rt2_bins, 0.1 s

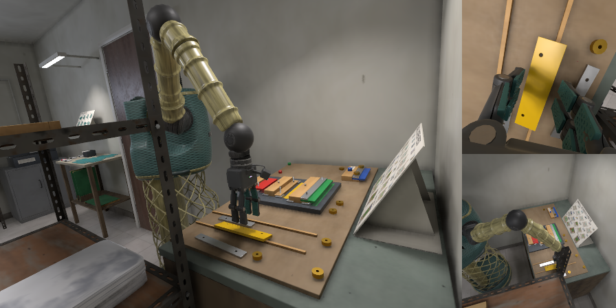R 469 -755 83, -2 -3 -100, -50 -87 3, 53. Camera 562 -1425 404, -17 97 -19, 98 15 -12

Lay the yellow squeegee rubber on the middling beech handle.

0 128 128 125 123 131 128 133
